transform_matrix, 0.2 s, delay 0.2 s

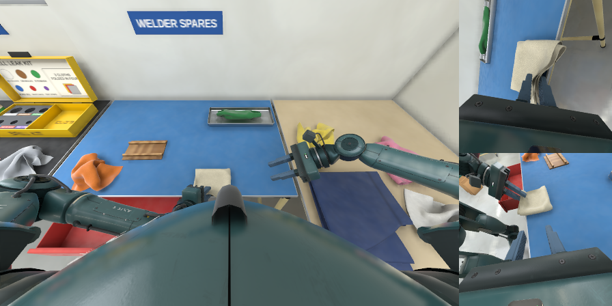R 370 -144 910, 1 82 -57, 100 -1 1, 41. L 330 78 832, 72 -26 -64, -67 0 -74, 15. Base. Head 0 52. Camera 105 0 1337, 62 0 -78, 0 -100 0
right matrix: -0.004 1.000 0.013 0.370 0.567 -0.009 0.824 -0.144 0.824 0.010 -0.567 0.910; gripper: 0.041
left matrix: -0.196 -0.667 0.718 0.330 -0.965 0.000 -0.263 0.078 0.176 -0.745 -0.644 0.832; gripper: 0.015
base: 0.000 0.000 0.000
head: 0.000 0.899

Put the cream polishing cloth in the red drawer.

right matrix: -0.004 1.000 0.013 0.370 0.567 -0.008 0.824 -0.144 0.824 0.011 -0.567 0.910
left matrix: -0.195 -0.668 0.718 0.328 -0.965 -0.001 -0.263 0.078 0.176 -0.744 -0.644 0.827; gripper: 0.004
